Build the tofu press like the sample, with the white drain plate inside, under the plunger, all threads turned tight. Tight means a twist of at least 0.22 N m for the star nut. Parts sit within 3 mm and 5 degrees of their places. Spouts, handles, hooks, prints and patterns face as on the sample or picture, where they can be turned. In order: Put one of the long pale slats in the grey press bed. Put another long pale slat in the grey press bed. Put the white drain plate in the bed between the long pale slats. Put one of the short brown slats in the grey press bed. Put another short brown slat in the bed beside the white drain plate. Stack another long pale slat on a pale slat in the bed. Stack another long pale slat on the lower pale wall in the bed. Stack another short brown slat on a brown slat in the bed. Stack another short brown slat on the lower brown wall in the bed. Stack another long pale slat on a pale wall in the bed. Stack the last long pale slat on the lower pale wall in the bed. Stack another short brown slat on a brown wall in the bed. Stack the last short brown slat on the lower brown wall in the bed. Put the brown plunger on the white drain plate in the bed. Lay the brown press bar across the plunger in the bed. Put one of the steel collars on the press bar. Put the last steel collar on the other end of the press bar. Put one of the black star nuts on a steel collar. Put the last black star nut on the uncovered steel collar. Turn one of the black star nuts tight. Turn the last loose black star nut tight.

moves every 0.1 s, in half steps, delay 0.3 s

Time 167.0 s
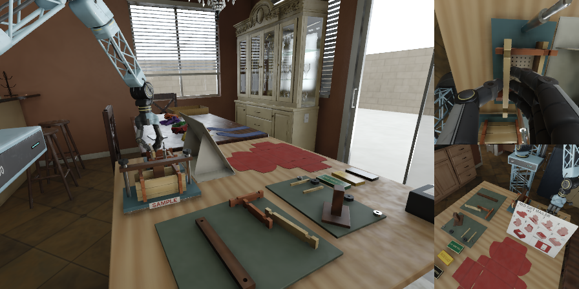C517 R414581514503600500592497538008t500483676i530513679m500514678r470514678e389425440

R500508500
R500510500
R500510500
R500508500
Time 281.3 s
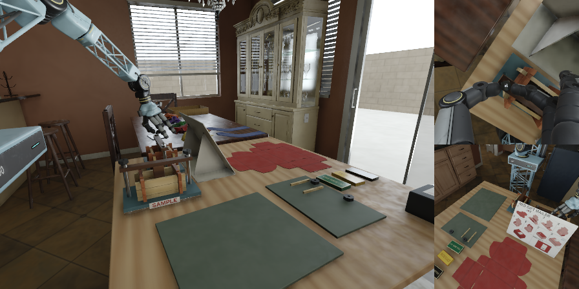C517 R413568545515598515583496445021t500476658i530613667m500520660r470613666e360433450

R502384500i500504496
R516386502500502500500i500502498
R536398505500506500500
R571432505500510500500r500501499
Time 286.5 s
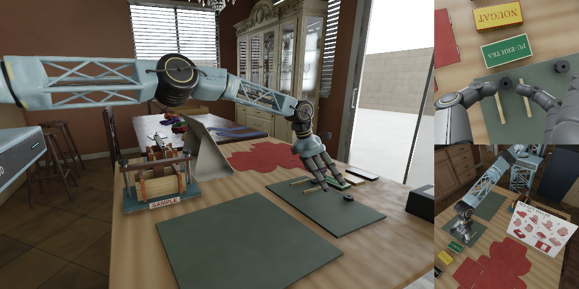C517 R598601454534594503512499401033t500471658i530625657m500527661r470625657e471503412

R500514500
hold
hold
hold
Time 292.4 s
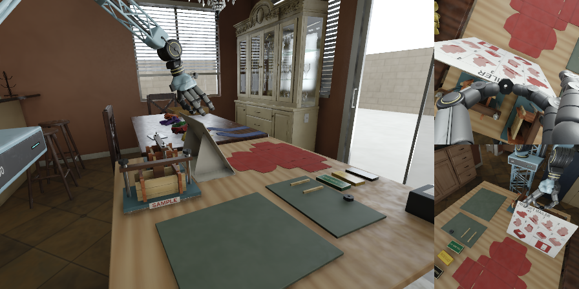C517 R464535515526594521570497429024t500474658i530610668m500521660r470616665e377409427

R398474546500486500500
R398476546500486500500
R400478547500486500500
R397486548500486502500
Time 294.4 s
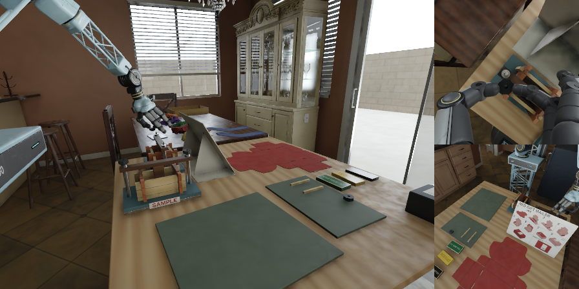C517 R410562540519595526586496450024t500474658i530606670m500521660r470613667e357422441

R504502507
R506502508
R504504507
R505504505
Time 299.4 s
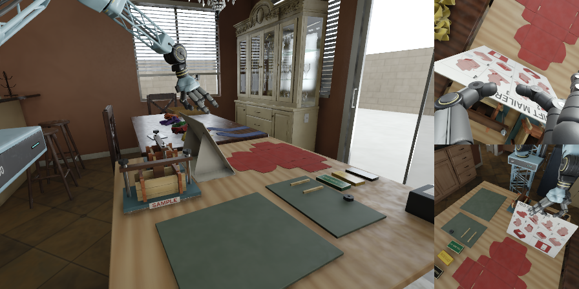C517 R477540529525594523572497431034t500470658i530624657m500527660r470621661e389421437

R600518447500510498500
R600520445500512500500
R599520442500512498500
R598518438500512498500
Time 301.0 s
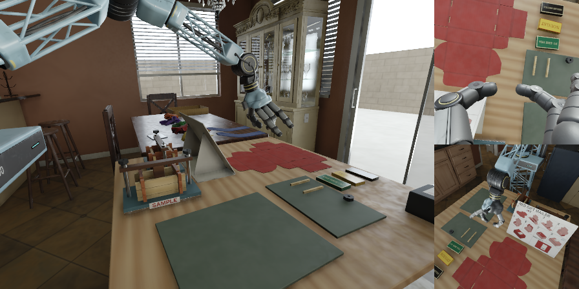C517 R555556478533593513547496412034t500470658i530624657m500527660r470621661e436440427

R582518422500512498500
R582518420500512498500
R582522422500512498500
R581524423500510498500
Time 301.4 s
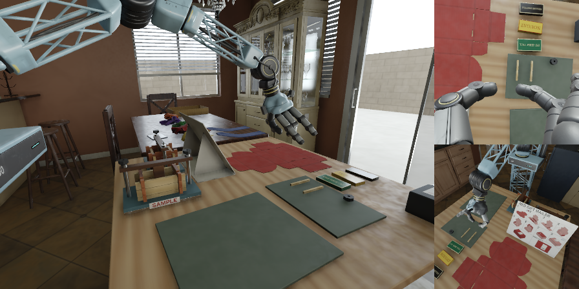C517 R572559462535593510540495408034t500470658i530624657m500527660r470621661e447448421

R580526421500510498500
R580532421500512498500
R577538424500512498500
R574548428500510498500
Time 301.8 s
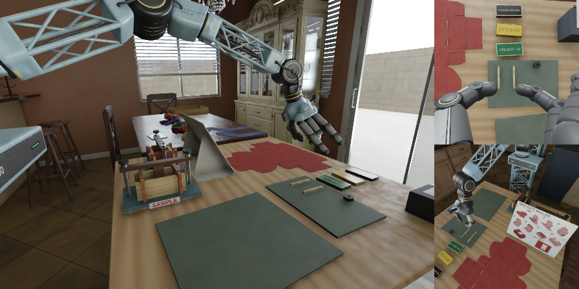C517 R589564446536593508532495405034t500470658i530624657m500527660r470621661e459458413

R571556429500510498500
R564570436500512498500
R555580446500512498500
R541584461500510498500r500505496
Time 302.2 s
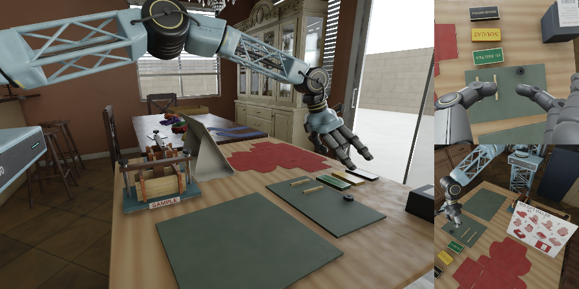C517 R604574431537593505525495403034t500470658i530624657m500527660r470621661e471474404

R527580474501508496500
R514566487
R505546495500502498500r500501499
R503524497
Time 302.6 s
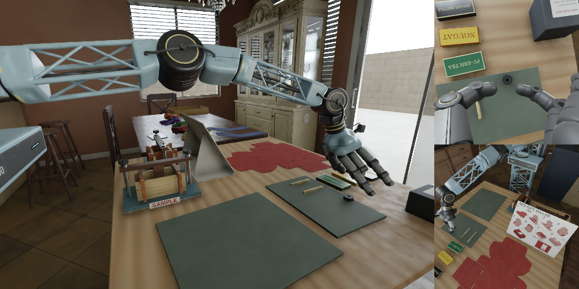C517 R612588423537593502518495402034t500470658i530624657m500527660r470622659e477490398

hold
hold
R500498502
R500502502500502500500
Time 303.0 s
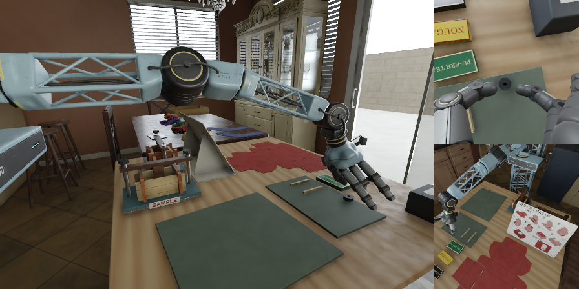C517 R614597421538593502516495401034t500470658i530624657m500527660r470625657e479500395

R500514500
R500528500500504500500
R500536500
R500536502
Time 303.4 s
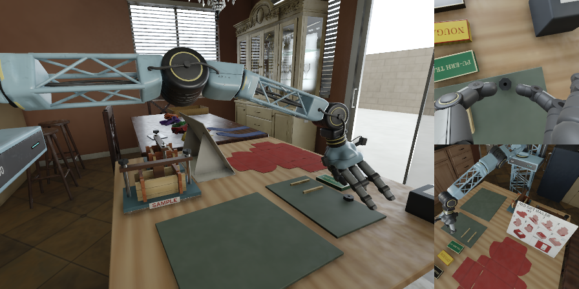C517 R614598421538592502516495401034t500470658i530624657m500527660r470625657e479501395

R500530500
R500522500
R500514500
hold
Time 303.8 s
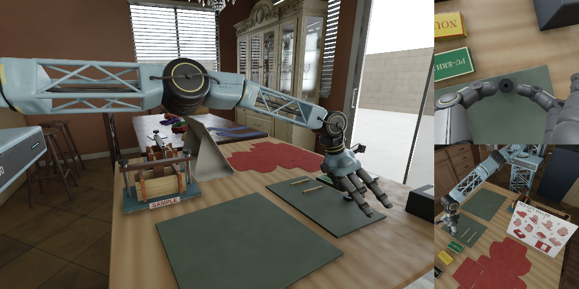C517 R614604421538593501514495401034t500470658i530624657m500527660r470625657e479506394

hold
hold
Rt500504500m500496500
Rt500505500m500495500
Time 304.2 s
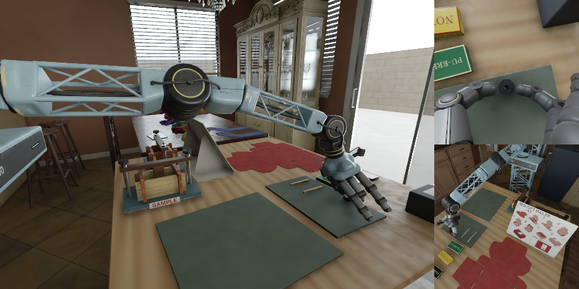C517 R614606421538592501514495401034t500470658i530624657m500527660r470625657e480509393

Rt500505500m500495500
Rt500504500m500495500
Rt500498500m500499500
Rt500499499i500498502m500497498r500498502
Rt500500499i500495504m500496498r500494505
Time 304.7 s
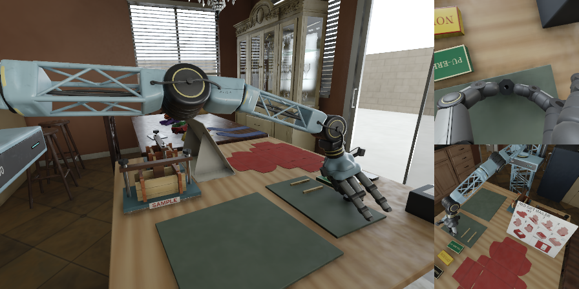C517 R614606421538592501514495401026t500474658i530624657m500523661r470625657e479509393

Rt500503499i500493506m500495498r500493506
Ri500492506m500497499r500493506
Ri500493506r500492506
Rt500503499i500492506m500497499
Ri500492505r500496503
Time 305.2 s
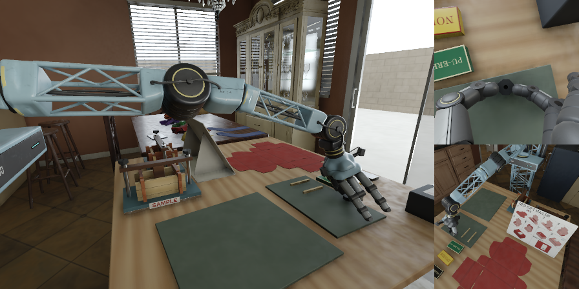C517 R614606421538592501514495401024t500474658i530618662m500521659r470619662e480509394

Ri500492505m500496499r500495503
R500496500i500492505r500495503
R500490500
R500482500t500503499r500495503
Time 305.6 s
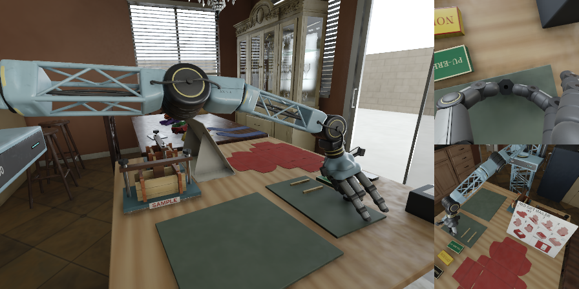C517 R614606421538592501514495401024t500474658i530609669m500521659r470612667e480509394

R500478500t500502499i500499500m500497499
R498482500i500503498r500499500
Ri500505497r500502499
Ri500505497r500504498
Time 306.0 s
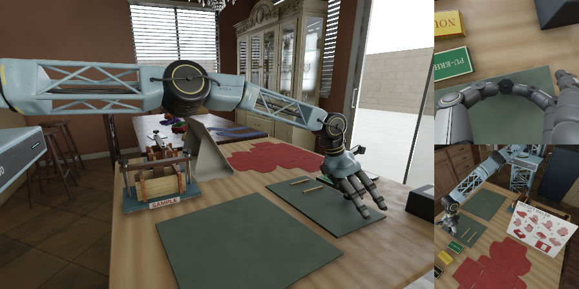C517 R614604421538592501514495401024t500474658i530604672m500521660r470607670e479507394

hold
hold
R495480503i500502499r500502499
R486462505500498500500
R468450511500494500500r500503498e475410543
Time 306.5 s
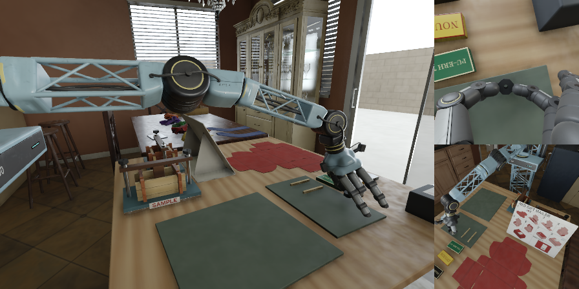C517 R613602421538592501514495401024t500474658i530608669m500521660r470610669e479505395

R451454513500492500500r500505496e466396551
R440458518500492500500e462390546
R426462516500490500500
R416470516500488502500r500499500
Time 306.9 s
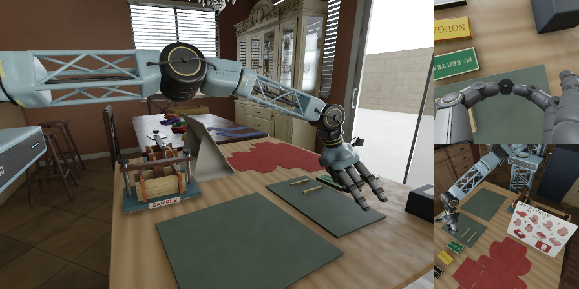C517 R611596422538592502516496401024t500474658i530610668m500521660r470612668e477494399

R403472517498488501500t500503499i500499501r500497502
R393474514498486501500i500498501m500496499r500495503
R386476512500486502500i500496502r500493504
R385476508499486504500i500496503m500495498r500493505
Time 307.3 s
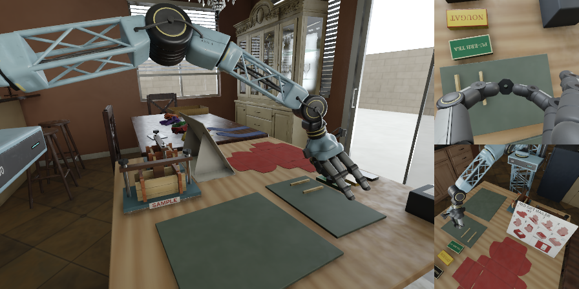C517 R594588426539592506524496403024t500474658i530610668m500521660r470615665e465465408

R385476506499486504500t500503499i500496503r500493504
R385476508500484502500i500496502r500495503
R386476509500484502500i500498501
R386478509499486504500
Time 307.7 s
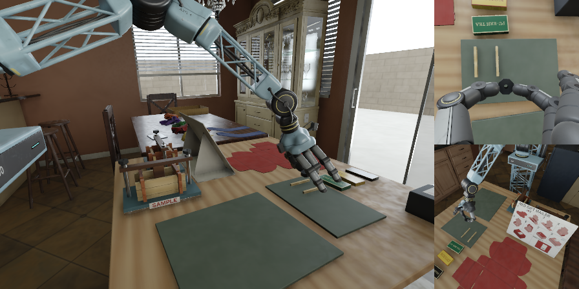C517 R571583429538592509534495406024t500474658i530607670m500521660r470608669e454443408

R388478511499486504500i500499500r500499501
R387476513500486502500
R388476517501486502500
R389476524501484502500
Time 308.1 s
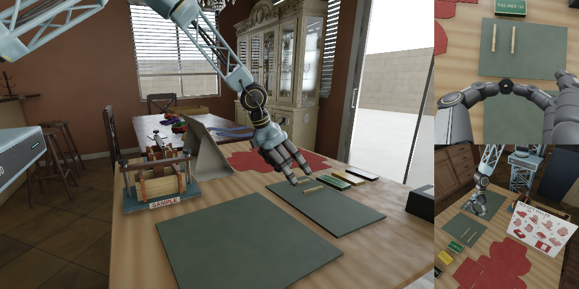C517 R547578431536592513544495410024t500474658i530605672m500521660r470604672e444426403

R392476528500484502500
R394476535500486502500
R394476543499486504500
R398476546500486502500m500496498
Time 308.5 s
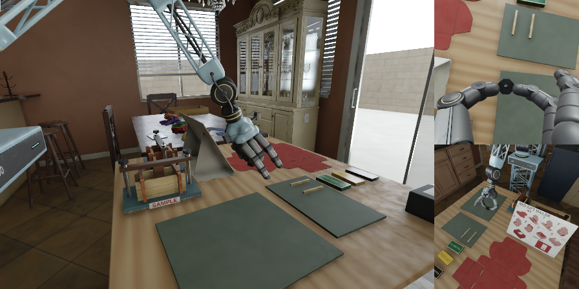C517 R524573435535592517553495416024t500475658i530602672m500521660r470603672e434414398

R400476553500484502500i500501500m500495498r500501499
R401476558500484502500i500503499m500497499r500502499
R404476560500484502500i500504498r500504497
R404476562500486502500i500505497r500505497
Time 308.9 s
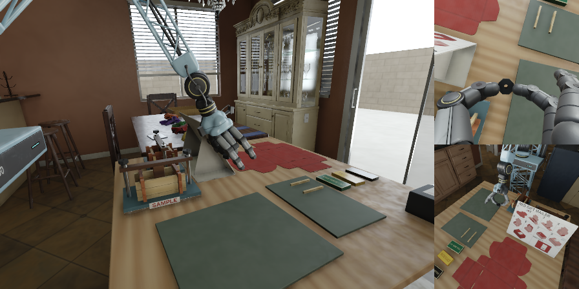C517 R502568444533592520562495421024t500475658i530602672m500521660r470603672e422406400

R407476565501486502500t500502499m500496498
R407478567500484502500
R407476565500484500500i500502499r500502499
R405476565500484500500
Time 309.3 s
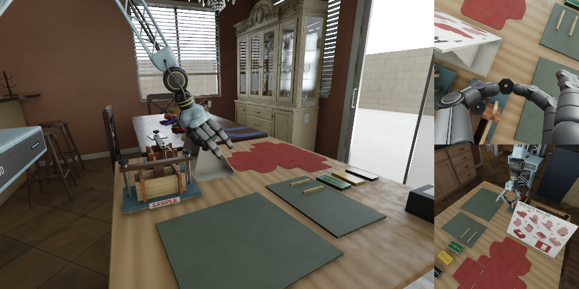C517 R482563456530593523570496429024t500475658i530607670m500521661r470607670e408401404

R404476562500486502500
R406476563500486502500
R400480560500484500500
R400486553500484500500
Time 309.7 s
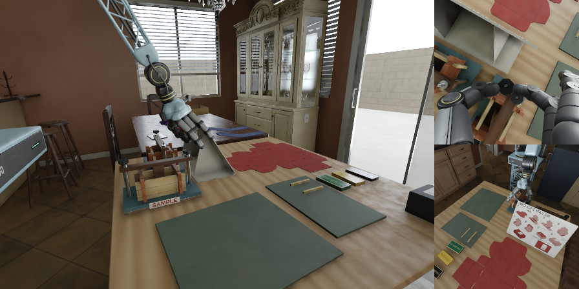C517 R463558470527593527577496437024t500475658i530610668m500521661r470610668e393398407

R408504545502486500500
R421522536501488502500
R447536522500492502500
R475538510500494500500
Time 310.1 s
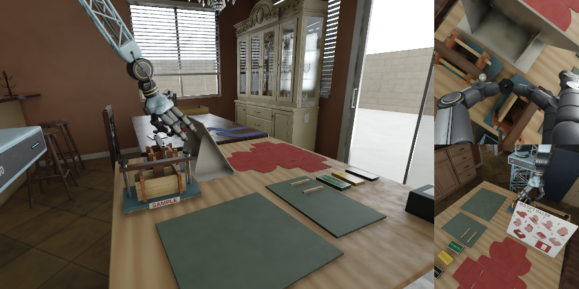C517 R443555481524593529584496445024t500475658i530610668m500521661r470610668e380397410

R491528502
hold
hold
hold
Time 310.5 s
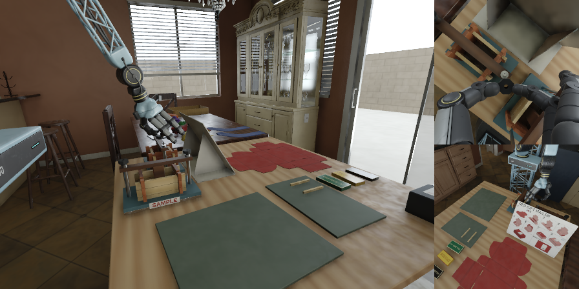C517 R433561486522593530586496450024t500475658i530610668m500521661r470610668e380399414

R502500500
R503500503
R502502507
R504502509
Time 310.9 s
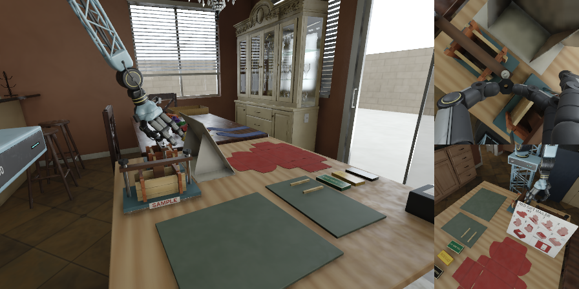C517 R434562485522593531587496450024t500475658i530610668m500521661r470610668e382400414

R504502509
R506502510
R506504510
R506502510
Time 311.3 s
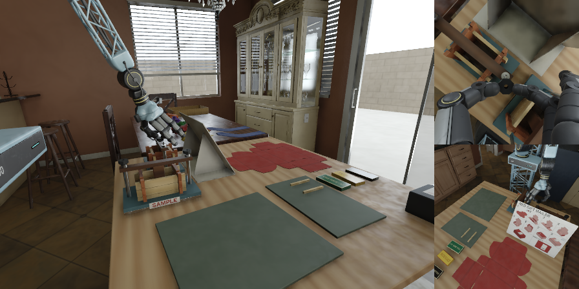C517 R434563487522593531587496450024t500475658i530610668m500521661r470610668e382400415

R504502509
R504500509
R506502510498500500500
R504504507
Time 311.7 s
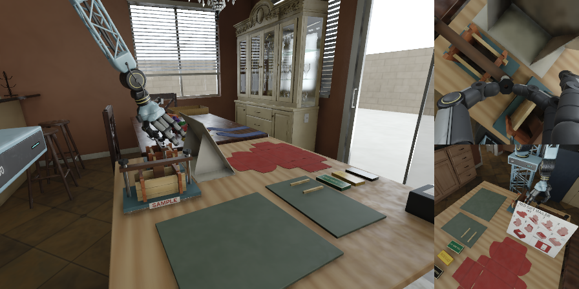C517 R435563489522593531587496450024t500475658i530610668m500521661r470610668e383402417

R501508502
R500510498
R500508498
R500508500
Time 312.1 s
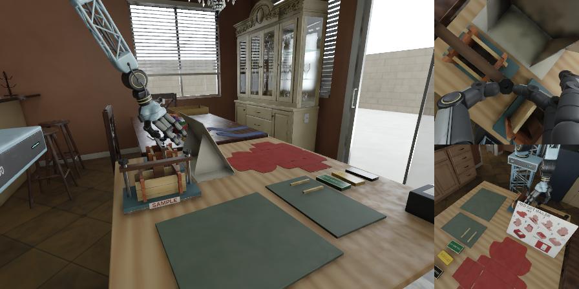C517 R436564491522593530587496450024t500475658i530610668m500521661r470610668e382403419

R500508500
R500508500
R500508500
R500506500
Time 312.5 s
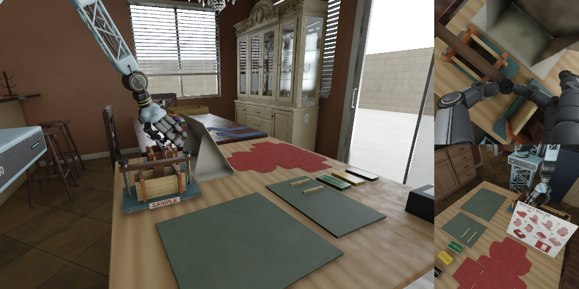C517 R436566491522593530587496450024t500475658i530610668m500521661r470610668e383404420

R500500500
hold
hold
hold
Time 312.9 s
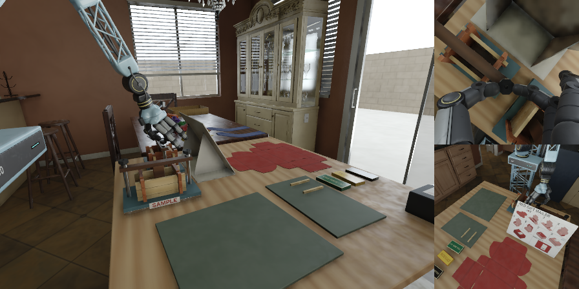C517 R436567491522593530587496450024t500475658i530610668m500521660r470610668e384404420

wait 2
Rm500497499
Rt500501500m500499500
Rt500499500m500501500
hold
R500498500t500498500
R500494500t500498500m500502500
R500480498t500496500i500507495m500505500r500507495
R500466498t500497500i500511492r500511492
R500462498t500498500i500512491r500512491
R500468500i500509493r500509493
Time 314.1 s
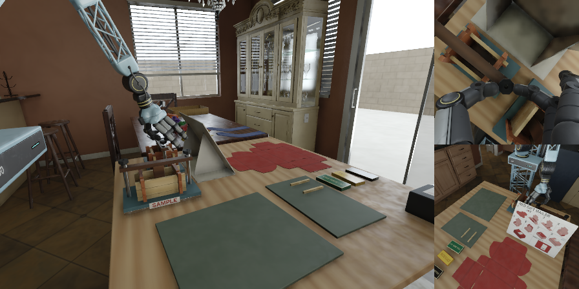C517 R436565491522593530587496450028t500473658i530610668m500524660r470611668e383404419

R500480500
Ri500503497r500503497
hold
hold
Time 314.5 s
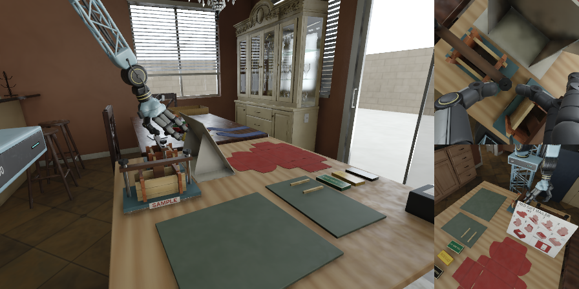C517 R436559491522593530587496450033t500471658i530623658m500527660r470623658e379400416

Rr500504497
R500500500
Rr500504497
Rr500501499
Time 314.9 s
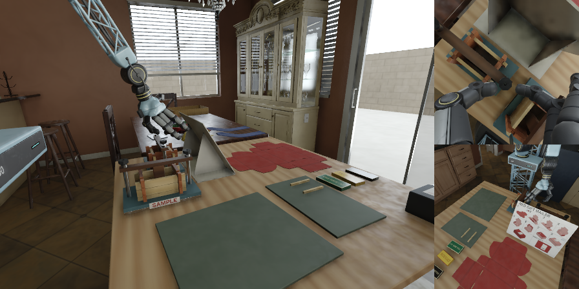C517 R436559490522593530587496450033t500470658i530624657m500527660r470621660e379400416

R500500500
hold
Rr500502498
R500500500
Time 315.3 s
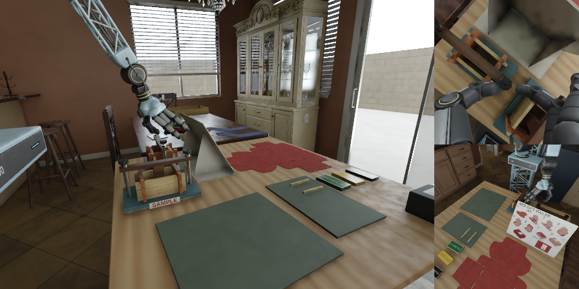C517 R436559491522593530587496450033t500470658i530624657m500527660r470624658e379401416

Rt500498503m500503502
Rt500486512m500516512
Rt500465520m500539519
Rt500445516m500549516
Rt500451508m500543507
hold
